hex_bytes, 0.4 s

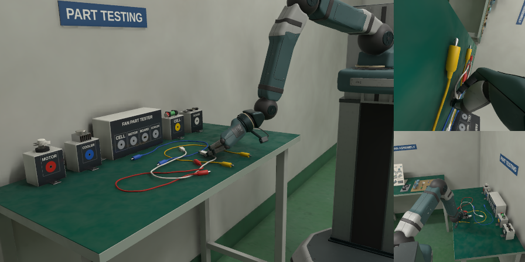R 26 336 1083, -77 57 30, -35 1 -93, 3, tips 15 34 124, 16 59 126, 7 45 63. Base. Camera 1148, -1 24 97, 100 3 0

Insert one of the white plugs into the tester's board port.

68E8007748157FD818FFF8027D48187FA8268198018027EE800800800
